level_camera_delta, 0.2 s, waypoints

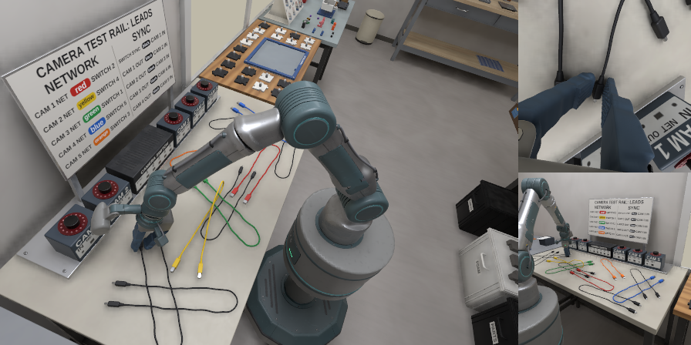R -211 829 401, -32 94 -13, -88 -34 -34, 16. Base. Camera 842, 13 74 66, 99 -17 0

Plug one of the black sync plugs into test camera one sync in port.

R500504500500500500484
